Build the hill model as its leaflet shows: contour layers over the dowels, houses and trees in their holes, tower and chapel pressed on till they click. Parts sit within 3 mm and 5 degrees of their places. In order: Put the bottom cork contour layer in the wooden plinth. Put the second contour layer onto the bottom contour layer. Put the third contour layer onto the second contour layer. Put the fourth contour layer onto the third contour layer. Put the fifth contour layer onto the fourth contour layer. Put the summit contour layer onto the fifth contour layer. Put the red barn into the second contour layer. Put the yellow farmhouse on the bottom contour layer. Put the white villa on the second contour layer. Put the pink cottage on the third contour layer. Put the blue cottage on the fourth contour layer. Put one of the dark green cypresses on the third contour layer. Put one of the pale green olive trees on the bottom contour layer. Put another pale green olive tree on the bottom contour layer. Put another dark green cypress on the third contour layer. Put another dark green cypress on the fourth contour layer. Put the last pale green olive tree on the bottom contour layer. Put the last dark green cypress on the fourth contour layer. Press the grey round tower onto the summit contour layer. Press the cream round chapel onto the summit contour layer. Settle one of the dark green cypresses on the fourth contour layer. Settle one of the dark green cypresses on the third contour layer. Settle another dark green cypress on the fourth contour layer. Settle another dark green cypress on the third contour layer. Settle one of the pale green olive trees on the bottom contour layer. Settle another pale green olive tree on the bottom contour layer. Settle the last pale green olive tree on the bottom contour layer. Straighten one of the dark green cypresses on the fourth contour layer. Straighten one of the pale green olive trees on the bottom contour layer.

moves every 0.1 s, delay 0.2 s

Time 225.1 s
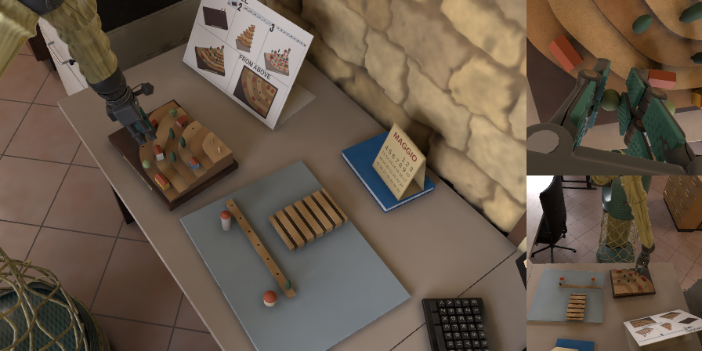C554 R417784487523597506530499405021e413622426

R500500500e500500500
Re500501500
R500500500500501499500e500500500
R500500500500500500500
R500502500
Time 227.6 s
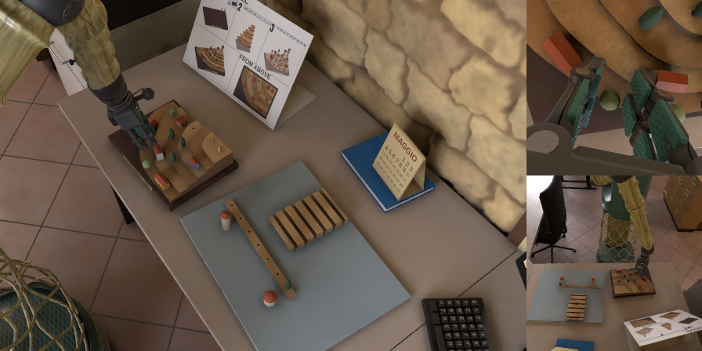C554 R417786487523597506529499404032e418625425

R513477485e508483476
R521480477500501500500e511483472
R527485470500502500500e514485470
R532491466500503500500e515488470
R534497463500503500500e516493471
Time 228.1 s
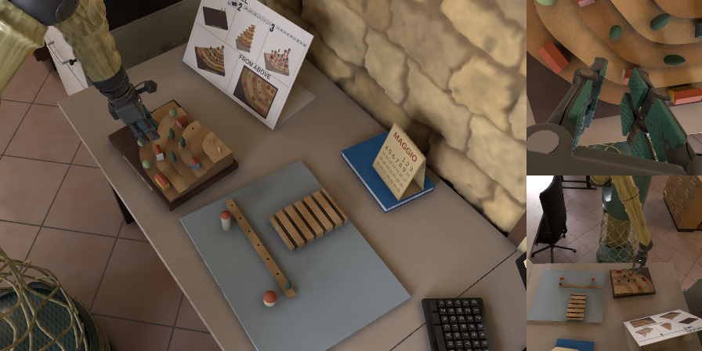C554 R425775479524597506528499404027e423616411

R536499461500503500500e516495471
R536499461500503500500e516496470
R536499461499503499500e516497470
R535500462499503499500e515498470
R535500462500503500500e514498469
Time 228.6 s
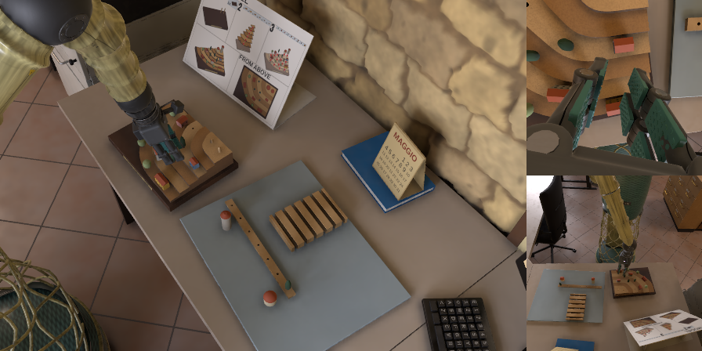C554 R445773459524597505522500403027e432612394

R536500461500503500500e514499468
R536500461500503499500e514500467
R535500462500503499500e513501466
R535500462e512502466
R536499461499502500500e512502465
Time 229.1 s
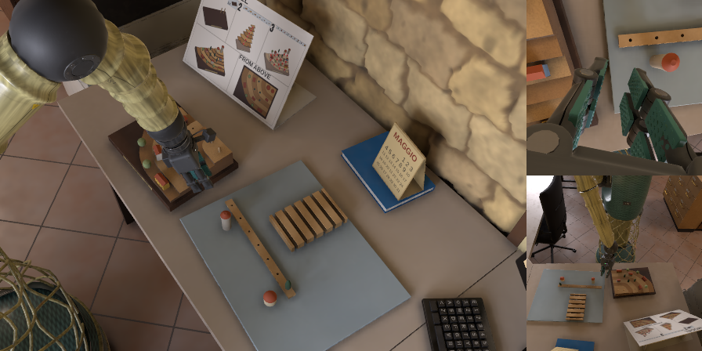C554 R465773437524597504517500401027e441612375

R536499461500503500500e511503465
R535500461500503499500e510504465
R535500462500503499500e509506464
R535499462500503499500e509507464
R535500462499503499500e508508465
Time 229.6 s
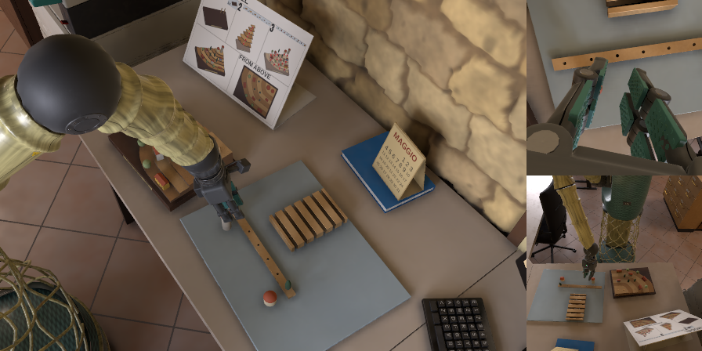C554 R487773414525597503512500401027e447615355

R534502464499503500500e508510467
R530505467500503500500e507511471
R528506470e507512475
R525509473500502499500e507513480
R523510475500502499500e507514484
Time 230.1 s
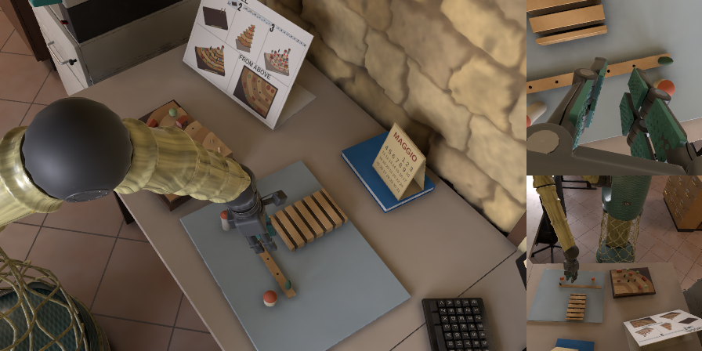C554 R504775397525597502507500400027e452621336

R521511478500502499500e506513486
R519510480
R514507484
R509504489500501500500
R504502495
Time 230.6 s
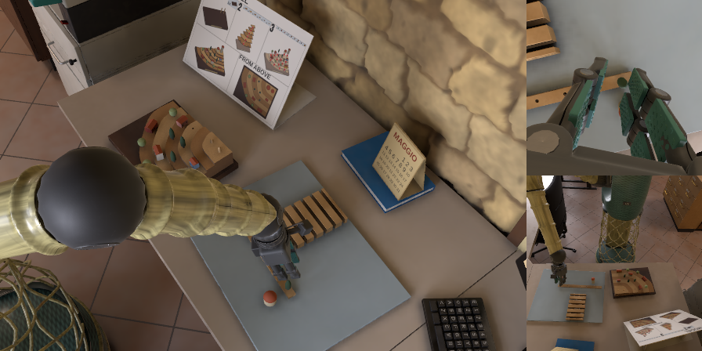C554 R516781384526597501504500400027e456628328

hold
hold
hold
hold
hold
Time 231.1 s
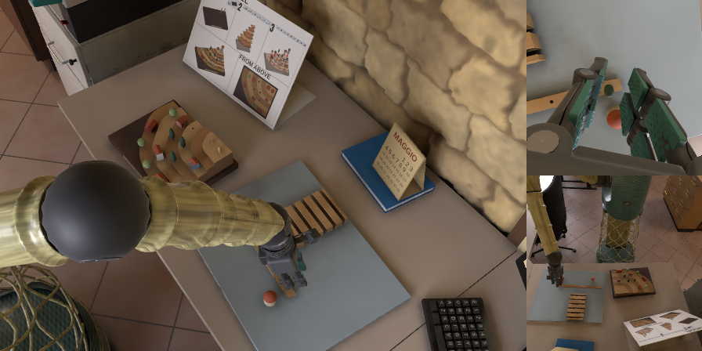C554 R518782382525597501503500400027e456629327

hold
R499499501
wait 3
R500502500500500500496
R500504500
R500508500
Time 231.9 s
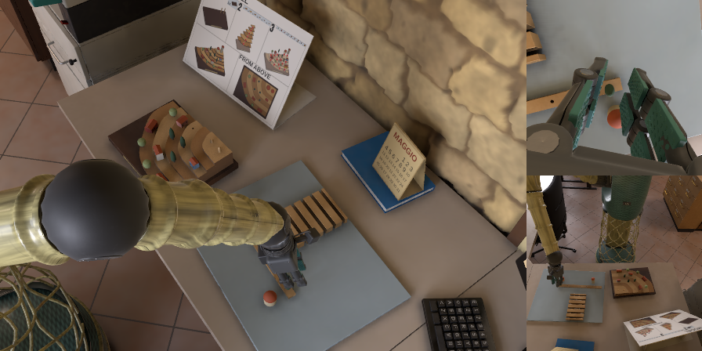C554 R518782382525597501503500400027e456629327

R500510500e504506505
R500512500e504507506
R500513500e505508507
R499514500e505509507
R500513500e504508507
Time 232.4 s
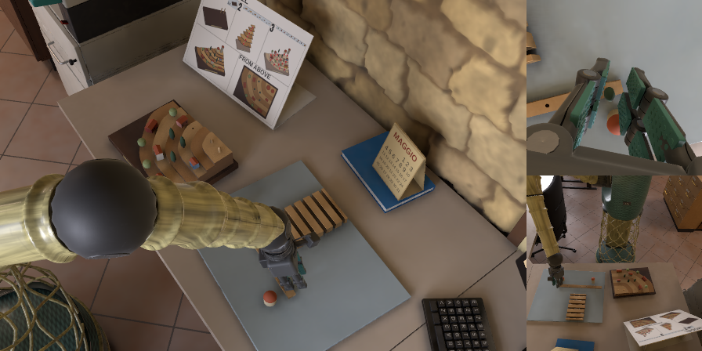C554 R518787382525597501503500400023e458633330

R500510500e503506506
R499507500e502504504
Re501502502
hold
R500499501
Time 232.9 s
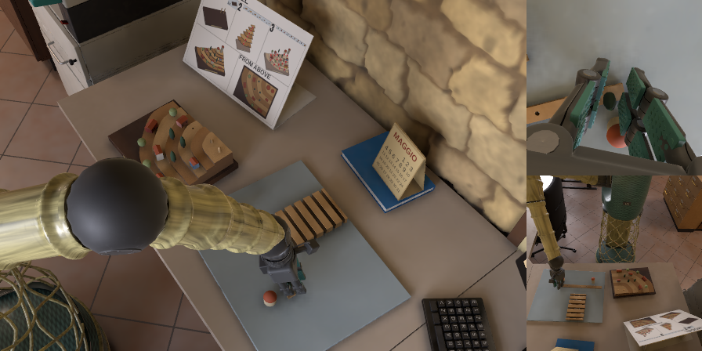C554 R518793382525597501503500400023e460636333

R500499501500500499477
hold
hold
hold
R500498500
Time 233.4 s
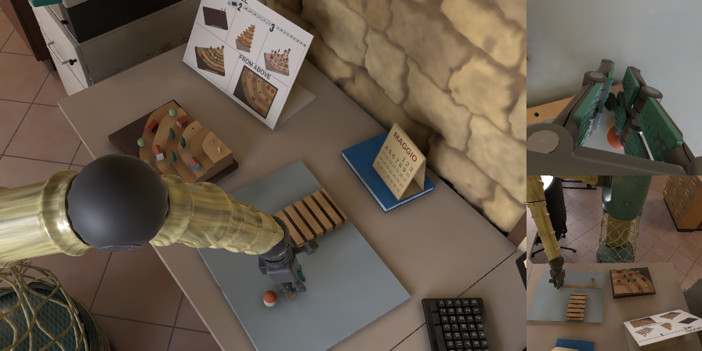C554 R518793382526597501503500400013e460635334

R500494500
R499490500e498496491
R499487501
R499490501
R499495500
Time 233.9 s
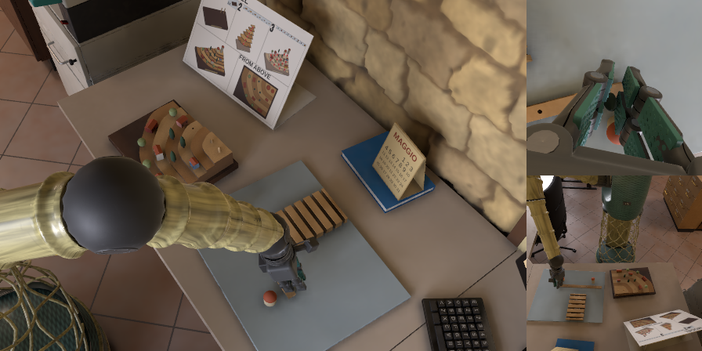C554 R518789382526596501503500400013e459633331

hold
hold
R496495507
R491490516
R486484526
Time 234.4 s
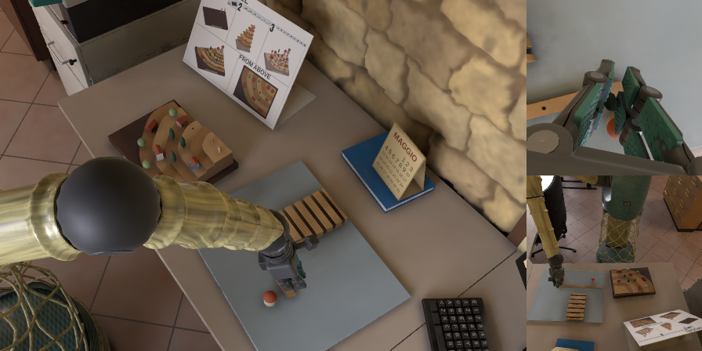C554 R518787383526597501503500400013e458632331

R482480533499500501500e493485518
R479478538e492484519
R478478541e491483523
R476483544e491485528
R475488545e492490531
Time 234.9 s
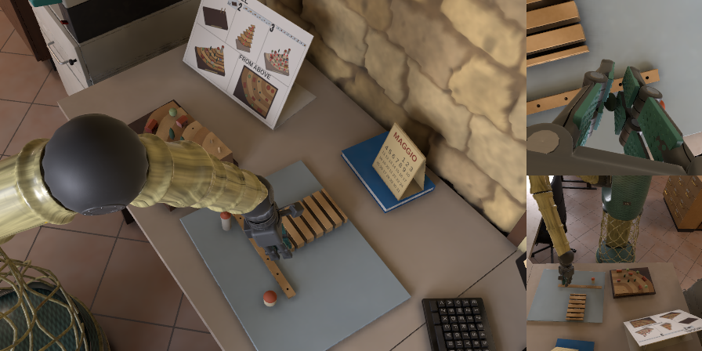C554 R508777401526597500503500400013e453623343

R476493546e493493535
R475497547e494496537
R474500547e493498538
R474500547e492500538
R474499547e492501537
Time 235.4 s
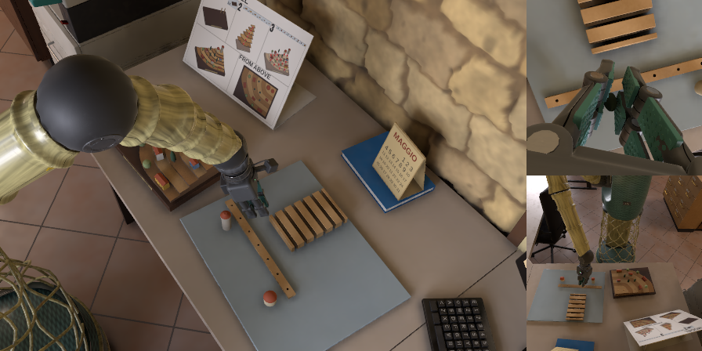C554 R492773429526597500503499400013e449619363

R475499546e492502536
R475500547e491503536
R474500547e490504535
R474500547e489505534
R475499547e489506533
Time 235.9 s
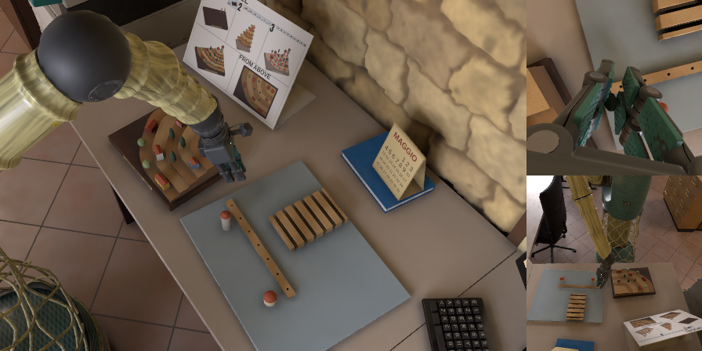C554 R478773452525597500503499400013e443620384

R475499546e489507532
R475500546e488508532
R476502543e489510531
R478503541500500500500e489511529
R479505537e490512526
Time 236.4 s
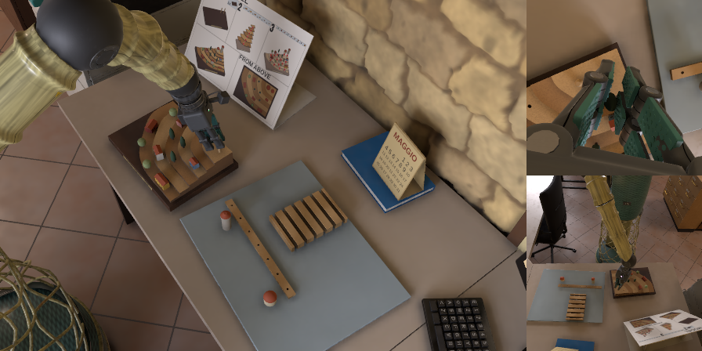C554 R463774479525597500503499400013e437625402

R481507533e491512524
R484506529e492511521
R486506525
R489505520
R493502514
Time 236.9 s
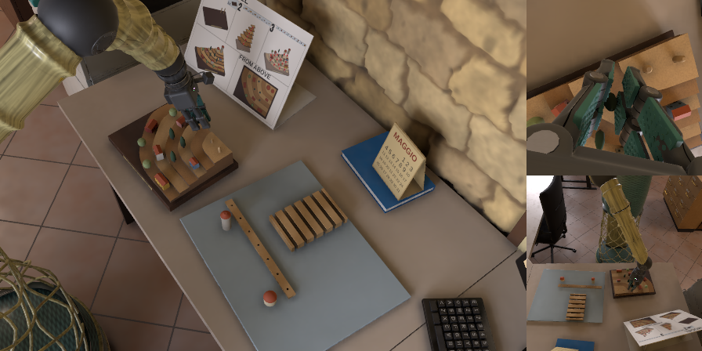C554 R454777495525597499503499400013e431631415

R496501507
hold
hold
hold
hold
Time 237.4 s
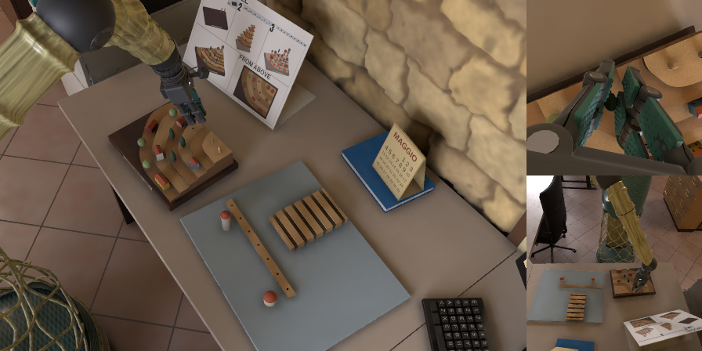C554 R452778498525597500503499400013e430633418

hold
R500501500
R500504500
R499506500
R499506500
R500505500
R500505500
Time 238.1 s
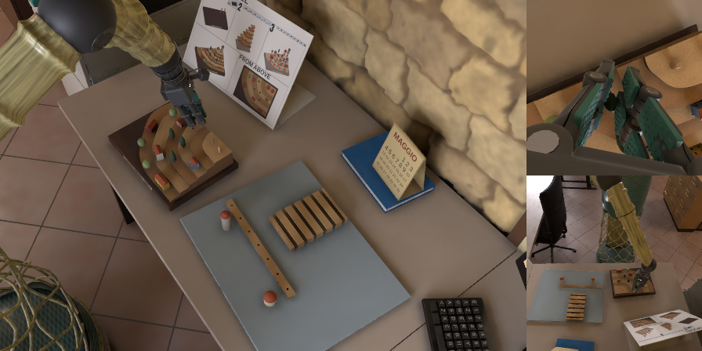C554 R452780498525597500503499400013e430634419

R499505500
R499505500
R500504500
R500503500500500500510
R500501500500500500509
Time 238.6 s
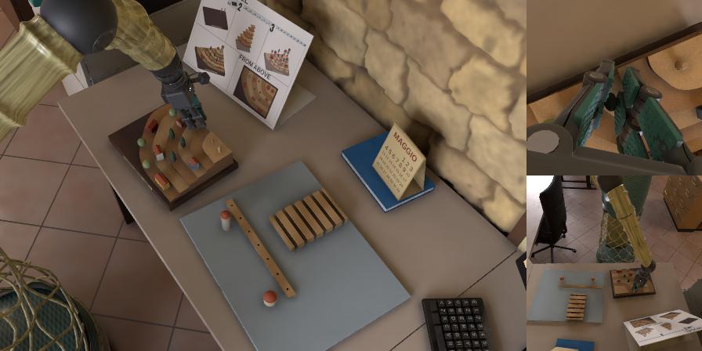C554 R452783498525597500503499400013e430636420

hold
hold
hold
hold
hold
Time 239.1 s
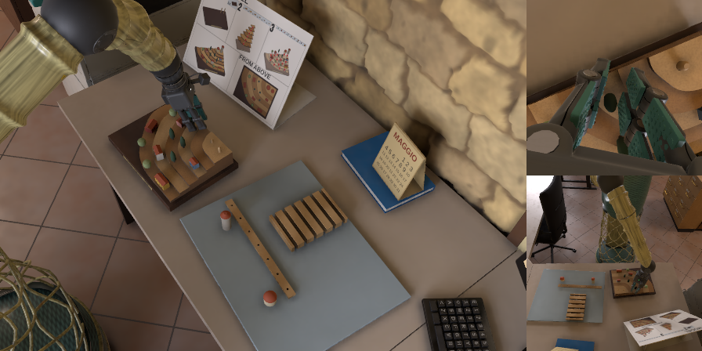C554 R452783498525597500503499400022e430636420

hold
R499496500e504499495
R499491500e503496494
R500485500
R500481500
R501479498
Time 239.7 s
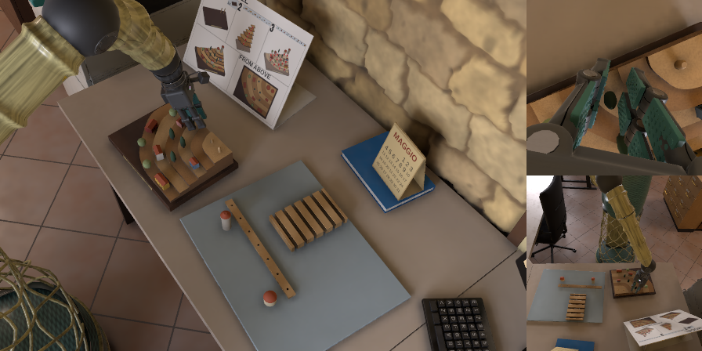C554 R452781498525597500503499400022e430634418

R502480494500500501516
R504483486500500502500
R507488477500500503500e513490474
R511492466500500504500e518491466
R514497457500500504500e520492461
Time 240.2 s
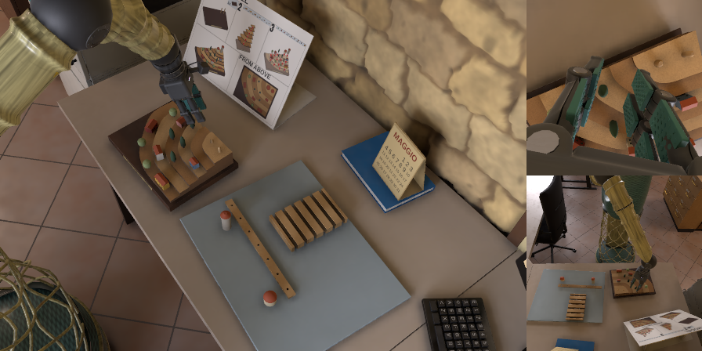C554 R453770494524597500503499400038e432626410

R515500452500500505500e521494458
R515500451499500505500e521496456
R515500451499500505500e520497454
R515500451500500505500e519499452
R516500450500500505500e518500451
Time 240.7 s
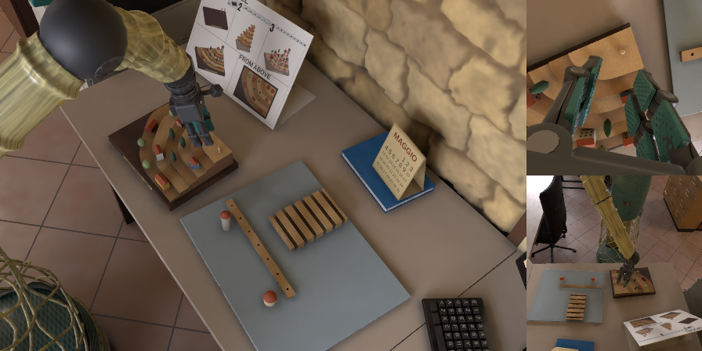C554 R463769467515599500504499400038e444623386

R515500451499500505500e516502451
R514502454499500505500e514504453
R514505456500501505500e513507457
R512510461500501504500e511509464
R510515467499500503500e510512473
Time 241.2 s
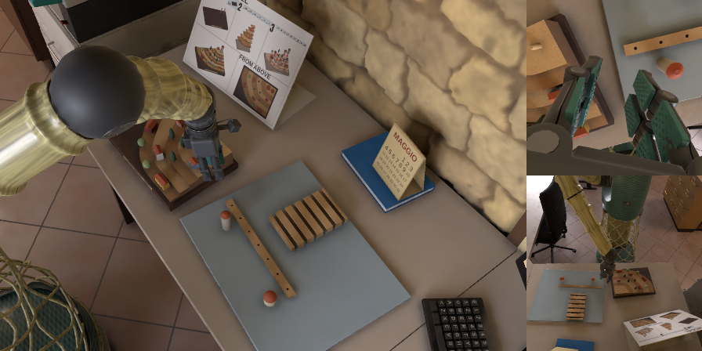C554 R471770443506600500504500400038e453624360

R508518474499500503500
R507518480500500502500
R505516485500500501500
R503510490
R501505495
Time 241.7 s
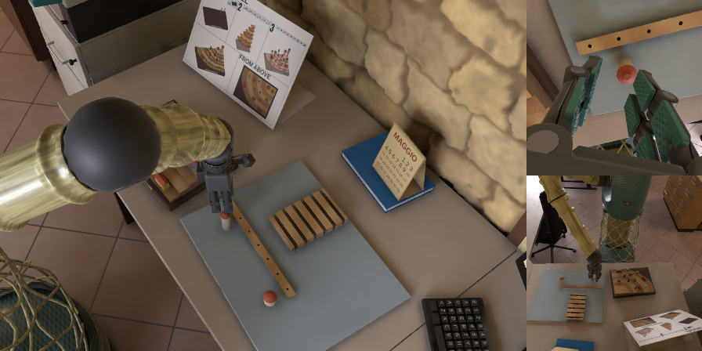C554 R476779427501600500503500400038e457631350

hold
hold
hold
R500502500500500501496
R500505500
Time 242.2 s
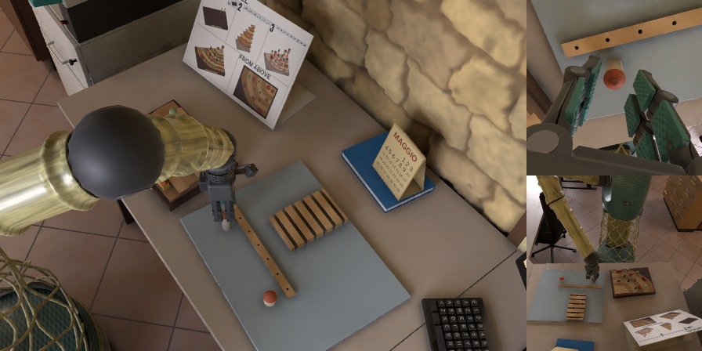C554 R476781425500600500503500400038e458631349

R500509500e503507502
R500513500e504509505
R499515500e504509506
R500514500e504510506
R500512500e503508506
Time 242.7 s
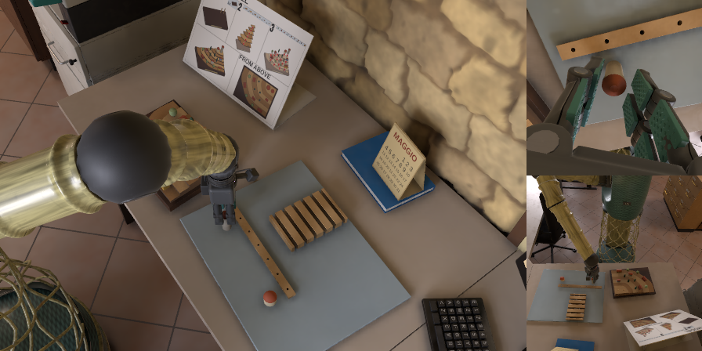C554 R476787425499600500503500400034e459635351

R500508500e502505505
Re500501503
hold
R499500500
R500500500500500500466
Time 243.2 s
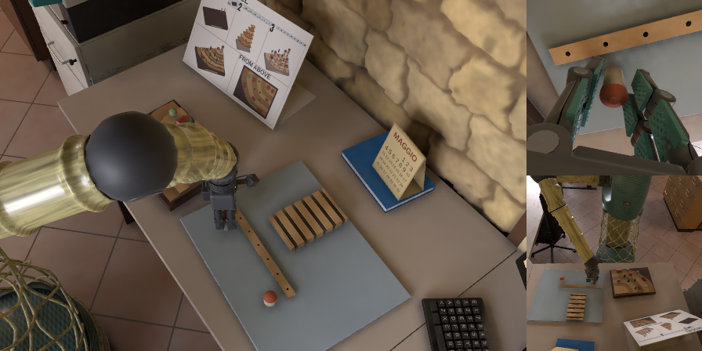C554 R476790425500600500503500400034e460638353

hold
hold
hold
hold
R499496501
R499492501
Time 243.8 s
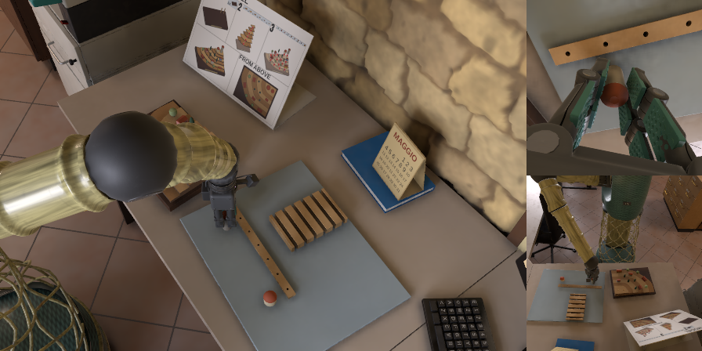C554 R477790425500600500503500400023e460638353

R500488500e498494494
R500487500e498494493
R500492500e499497496
Re500500499
hold
